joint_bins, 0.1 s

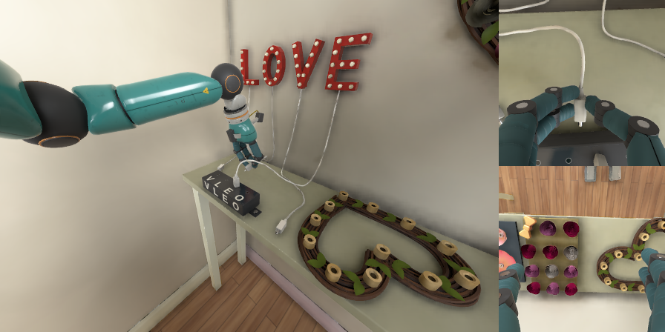R joints 79 64 -58 116 94 -96 -21, 396 -190 242, 0 0 -100, 0 100 0, 126, tips 0 -75 146, 12 74 147, -12 74 147. L joints 38 49 -22 89 -127 84 -75, 536 335 72, 30 -7 -95, -19 -98 2, 6, tips 0 11 144, 12 -11 146, -12 -13 146. Torso joints 487. Base. Head 39 29. Camera 179 57 311, 68 55 -48, 63 -78 0

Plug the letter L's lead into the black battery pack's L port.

128 128 128 128 128 128 128 255 128 128 128 128 128 128 128 128 128 114 132 139 141 126 116 126 0 128 128 128 128 128 128 128 128 128 128 128 128 128 128 128
